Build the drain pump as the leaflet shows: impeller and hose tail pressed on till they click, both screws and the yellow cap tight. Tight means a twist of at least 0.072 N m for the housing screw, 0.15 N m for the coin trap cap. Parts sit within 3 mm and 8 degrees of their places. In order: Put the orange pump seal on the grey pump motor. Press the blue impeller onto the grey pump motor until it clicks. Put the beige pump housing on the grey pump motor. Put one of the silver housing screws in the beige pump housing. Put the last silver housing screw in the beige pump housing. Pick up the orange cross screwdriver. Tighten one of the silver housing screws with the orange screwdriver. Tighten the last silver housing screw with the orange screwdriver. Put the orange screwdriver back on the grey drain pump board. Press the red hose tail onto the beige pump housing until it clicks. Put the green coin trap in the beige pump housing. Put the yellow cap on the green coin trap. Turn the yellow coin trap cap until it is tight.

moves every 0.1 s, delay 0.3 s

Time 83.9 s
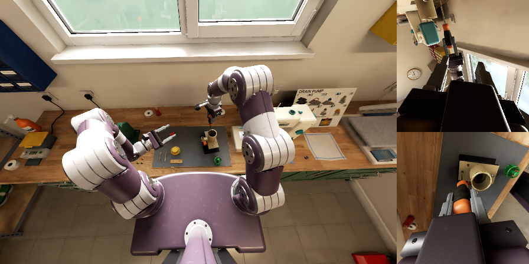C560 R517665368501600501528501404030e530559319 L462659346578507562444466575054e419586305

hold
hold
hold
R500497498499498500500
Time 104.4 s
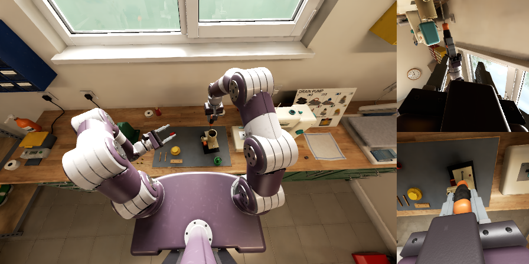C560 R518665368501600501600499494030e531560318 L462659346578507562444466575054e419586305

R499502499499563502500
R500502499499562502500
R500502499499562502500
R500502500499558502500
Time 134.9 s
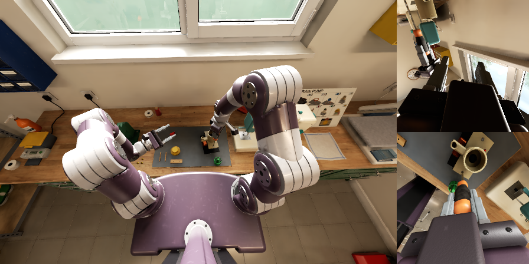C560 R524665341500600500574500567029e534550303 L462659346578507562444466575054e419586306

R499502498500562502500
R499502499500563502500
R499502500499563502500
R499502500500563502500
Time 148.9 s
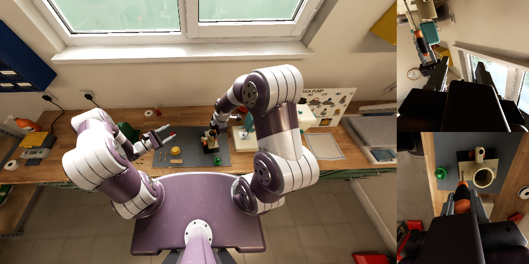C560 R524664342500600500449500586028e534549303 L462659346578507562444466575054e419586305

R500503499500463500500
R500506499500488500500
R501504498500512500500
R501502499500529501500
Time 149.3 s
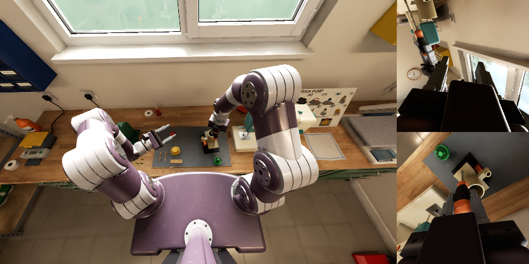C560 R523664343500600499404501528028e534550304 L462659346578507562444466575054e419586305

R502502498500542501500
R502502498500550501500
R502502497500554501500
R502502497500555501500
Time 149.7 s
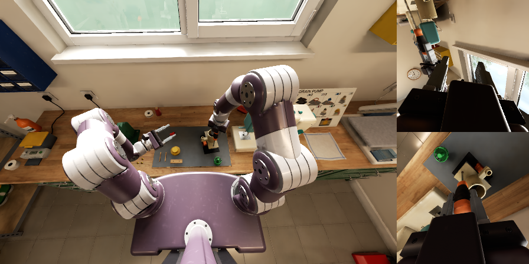C560 R523665343500600499419501558028e534550304 L462659346578507562444466575054e419587306

R502502497500554501500
R501502497499555501500
R501502497499554501500
R501502497499554501500
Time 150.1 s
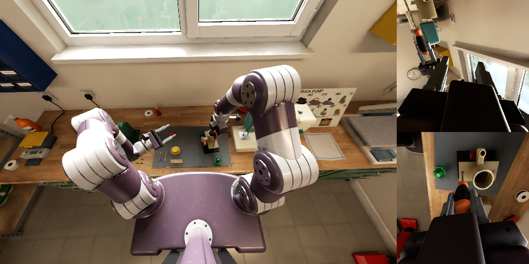C560 R524665342500600500482500598028e534550304 L462659346578507562444466575054e419586306

R501502497499555502500
R500502497499555502500
R500502497499555501500
R499502497499555501500
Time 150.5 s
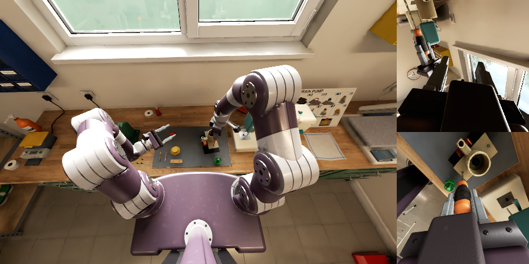C560 R524665341500600500555500583028e534550303 L462659346578507562444466575054e419586306

R499502498499554502500
R500502498499550502500
R500502498499533502500
hold
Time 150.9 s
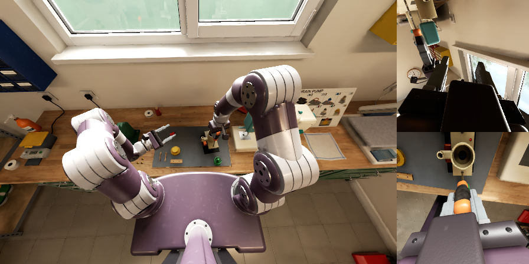C560 R524665341501600500598499520028e534550303 L462659346578507562444466575054e419586306

R500502498500503501500
hold
hold
R500502499499512501500
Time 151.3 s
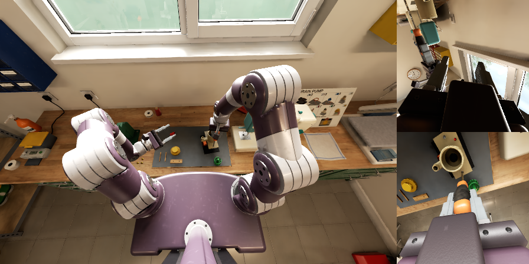C560 R523665341500600500600500492028e534550303 L462659346578507562444466575054e419586306

R500502499499523501500
R499502498500528501500
R499502498500528501500
R500502499500528501500
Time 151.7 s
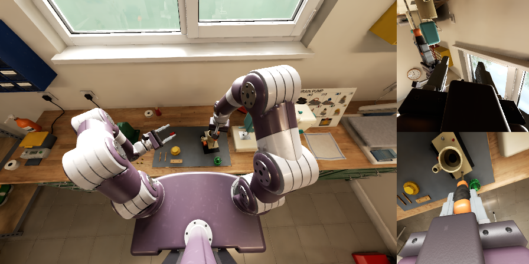C560 R523665341500600500597500477028e534550303 L462659346578507562444466575054e419586306

R500502499500528502500
R500502499500528502500
R500502499500528502500
R500502499500528501500
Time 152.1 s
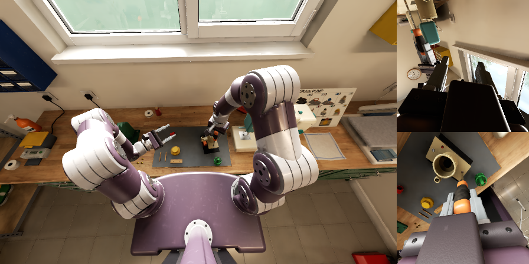C560 R523665341501600500581500441028e533550303 L462659346578507562444466575054e419586306

R500502500500528501500
R500502500500529501500
R500502500500529502500
R500502500500529502500
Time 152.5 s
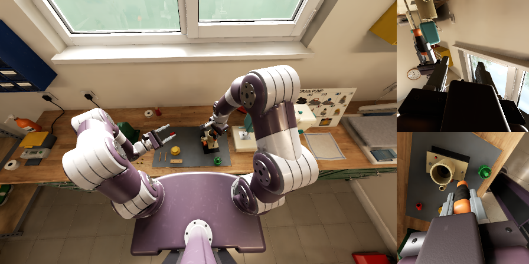C560 R523665341501600500553500415028e533550304 L462659346578507562444466575054e419586306

R500502500500527501500
R500502499500522501500
R500502499500515501500
R501499499500494500500
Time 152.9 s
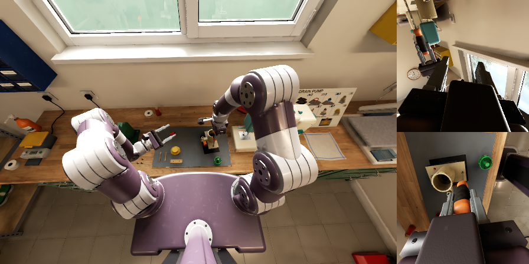C560 R522665342501600500517500401028e533550304 L462659346578507562444466575054e419586306

hold
hold
hold
hold
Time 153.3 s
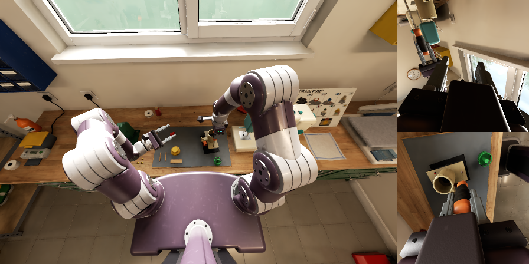C560 R523665341501600500516500401028e533550303 L462659346578507562444466575054e419586305

R500501499500503501500
R500502499500507501500
R500502499501508501500
R500502499501508501500
R500502499500505501500
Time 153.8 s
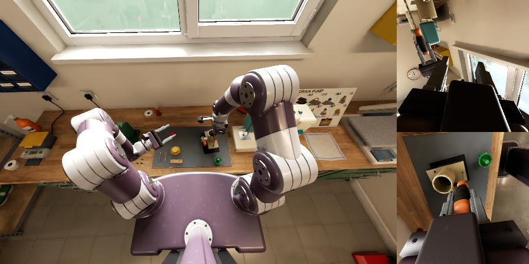C560 R523665342501600500513500401028e533550304 L462659346578507562444466575054e419586305

hold
hold
hold
R500502499500499501500
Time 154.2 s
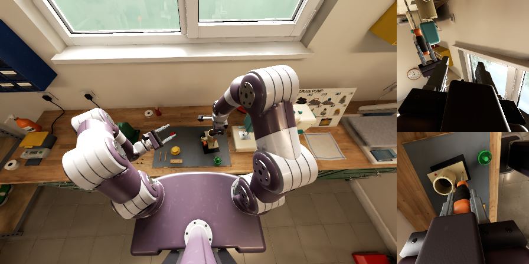C560 R522665342501600500505500400028e533550304 L462659346578507562444466575054e419586306

R500502499500496501500
R500497499
R500491499500497501500
R495483498501492501500
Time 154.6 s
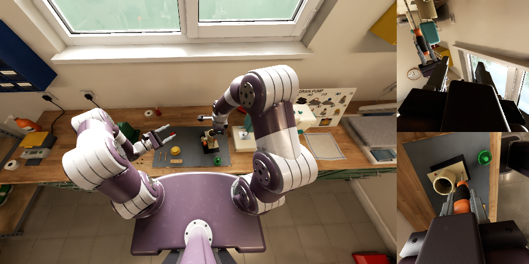C560 R522665342501600500507500400028e533550304 L462659346578507562444466575054e419586306

R489478495503484501500
R481480493504473500500
R475485492505464500500
R471488493505460500500
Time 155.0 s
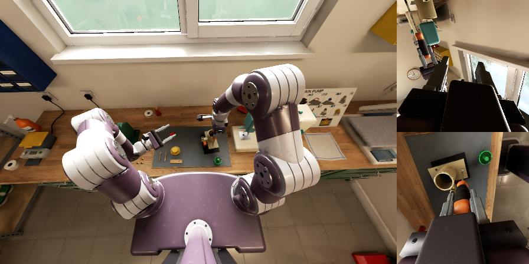C560 R520660341500600502520502402028e533547299 L462659346578507562444466575054e419586305

R469489496506459501500
R466490500506459500500
R464492505506459500500
R467494508507459499500
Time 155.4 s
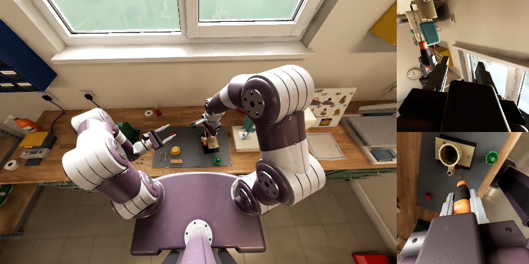C560 R509654339496600509568509427028e531544293 L462659346578507562444466575054e419586305

R471496510509460499500
R473497511510460498500
R472498512510460498500
R471498515510460497500
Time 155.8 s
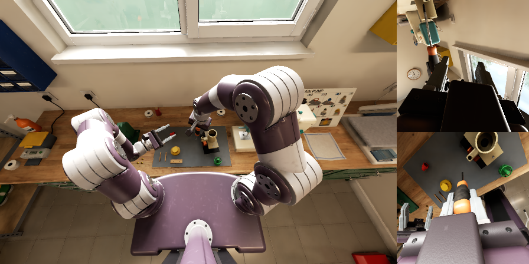C560 R495652342491598515597512478028e527545293 L462659346578507562444466575054e419586305

R471499516511462497500
R472499516511466497500
R476499514509471497500
R487499508506483498500
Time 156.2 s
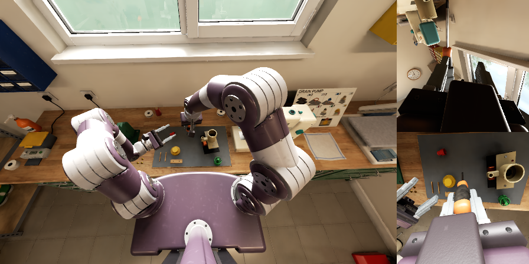C560 R483652348484596521593508536028e522548296 L462659346578507562444466575054e419586305

R496499502503494500500
hold
hold
L511501506499500500500
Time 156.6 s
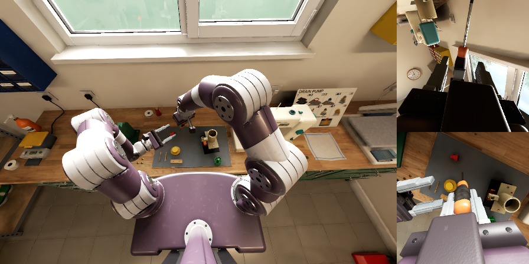C560 R476652352480595524580501560028e519550297 L462659346578507562444466575054e419586305

L520502514
L526502519499500500500
L526502519
L525501516
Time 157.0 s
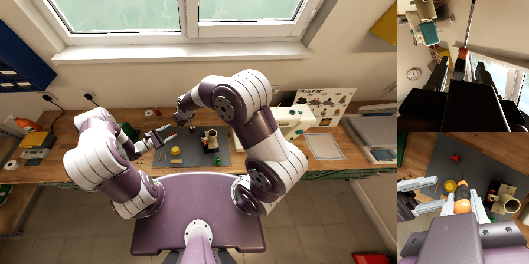C560 R476652353480595525580501560028e519550298 L466659349579507561444466576054e423587308

L522501513
L513500508
hold
hold
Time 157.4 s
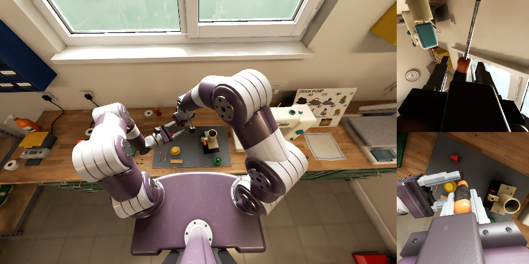C560 R476652352480595525580501560028e519550297 L475660356579508561444467576054e432588313

L500499499500499500460
L501499499500500500460
L502499499500500500460
L502499498500500500490
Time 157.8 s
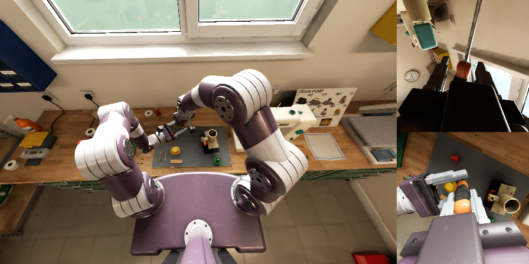C560 R476652352480595525580501560028e519550297 L476661357578508562443467576047e433588314

L501499498500500500490
L501499498500500500490
hold
hold
hold
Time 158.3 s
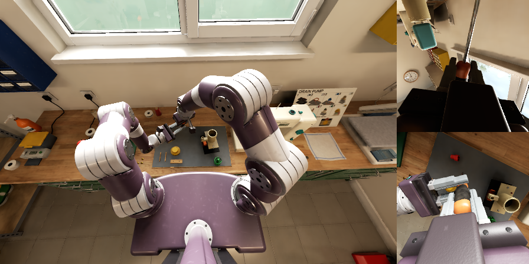C560 R476652352481595524580501560028e519550298 L476660357578508562443467575027e433588314

hold
R501499499500500500527
hold
R501499499
R501499499501500501500
R502491497
R506478493
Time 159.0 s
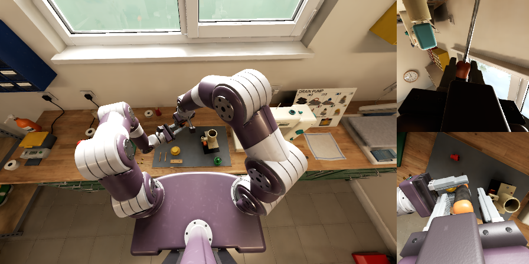C560 R476652352481595524580501560055e519550298 L476661357578508562443467576027e433588314

R512466490500501500500
R521460487500502500500
R534464489500505500500
R549476493500510500500
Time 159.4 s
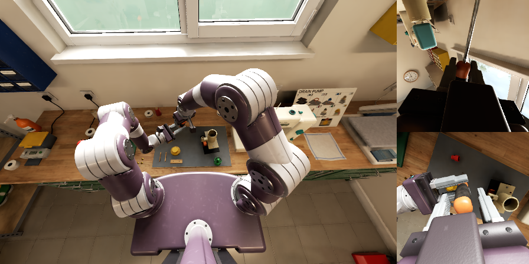C560 R477646351480595525580501560055e523545292 L476661357578508562443467576027e433588314

R559486496499514499500 L498503500504498506500
R562490496499516499500 L493510500511495517500
R562490496500517499500 L488515498515493526500
R563490495500518499500 L486517497515492529500
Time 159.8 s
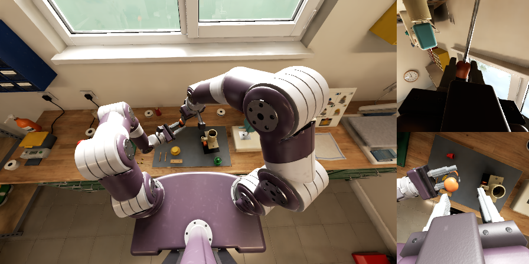C560 R493634348482594527586502552055e534539282 L476661357578508562443466575027e433588314

R563489494500518499500 L486517497515492529500
R564489493500519498500 L486516498514493530500e508500488
R564490492500521498500 L486516498513494531500
R564490490500522498500 L486515498512494532500
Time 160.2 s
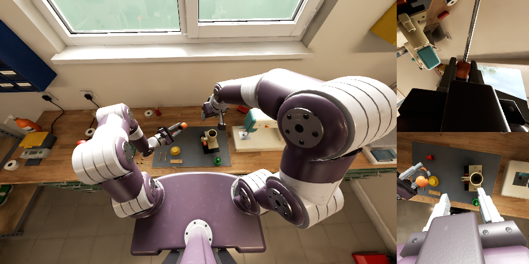C560 R518629347488594530595502530055e542536272 L471667357566520572455434560027e434587311

R563490488500522498500 L486514498511494532500e510501500
R563490485500523498500 L485514497510495532500e511502502
R562490483500523498500e499497493 L485515497508495532500e512505505
R561491481500523498500 L484516497507495533500e514508506
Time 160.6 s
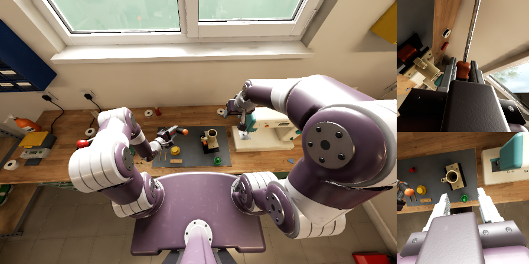C560 R543625344498594533600502501055e545535264 L465674357548531582487410542027e438587308

R561491479500524498500 L483516496503496533500
R561490478500524499500 L483517495497497532500
R559490478499523499500 L483518494490498531500
R555491478499521498500 L483518494485499530500
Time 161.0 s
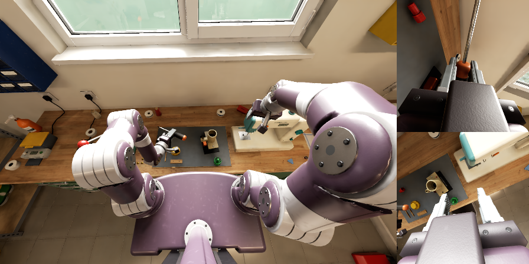C560 R568622338509594533595502470055e543534260 L458681356526539588528409531027e443591309

R547493481499517498500 L483518493482503528500
R536494485499513498500 L483520491478508524500
R522496491500509498500 L483520491475512520500
R509497495 L484520491474514517500
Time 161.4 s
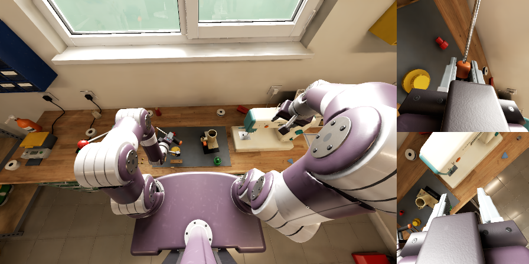C560 R591618330518594529582502443055e543534263 L451689354504558581563435543027e448586310

Re503494503 L485519490475517514500
R500499499 L486518490475519512500
L486520490474520510500
L487523490474520508500
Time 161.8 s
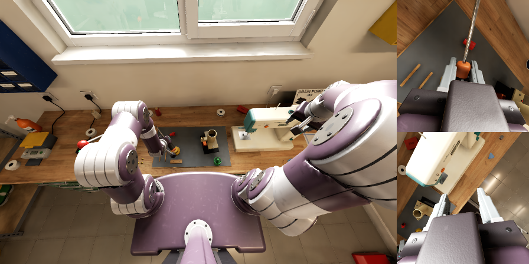C560 R598617326522594527576501435055e544534263 L444698350497582557585472545027e445581313

L489522491477519504500
L493516494483515502500
L495510496488512501500
L497508496489511500500
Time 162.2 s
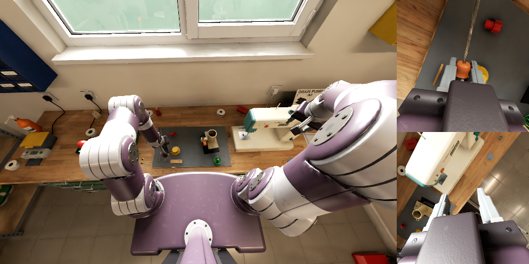C560 R598617327522594527576500435055e544534263 L439707346498597524597496523027e441584320

L497511495490509500500
L497518498495505500500
L498521501499502500500
L499517500
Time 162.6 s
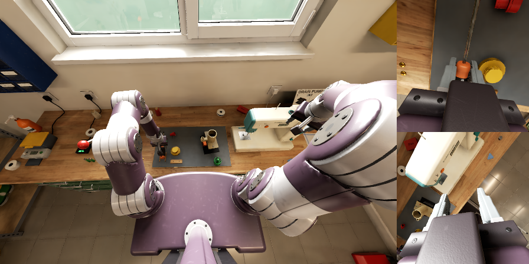C560 R598617327522594527576500435055e544534263 L437713344500600505600500505027e438587331

L499511500
L500508500
L500506500
hold
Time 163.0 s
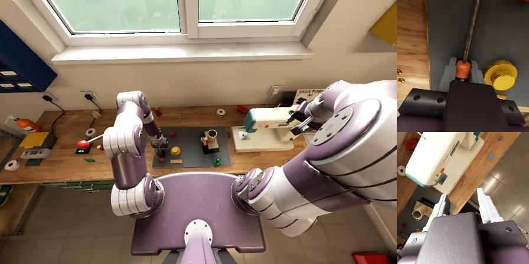C560 R598617326522594526576500435055e544534263 L436721343500600502600500502027e438595333

Re503496503
hold
hold
hold
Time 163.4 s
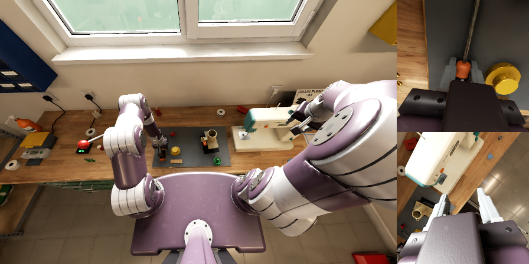C559 R598617327522594526576500435055e544534264 L436722344500600502600500502027e437596333

hold
hold
R499500500
R498500501
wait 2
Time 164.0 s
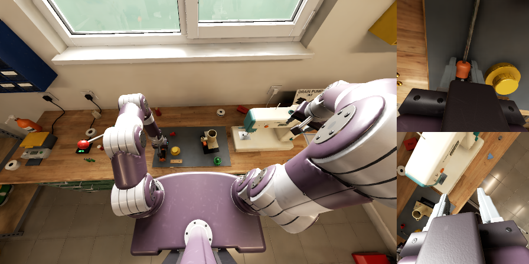C559 R598617327522594526576500435055e544533264 L436722344500600502600500502027e438596333

L500500500500500500500
hold
R500499499
hold
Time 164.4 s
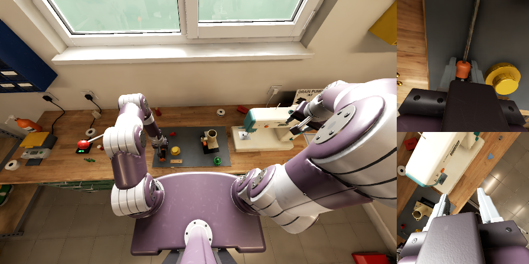C560 R598617327522594526576500435055e544533264 L436722344500600502600500502027e438595333

hold
L500499499
hold
hold
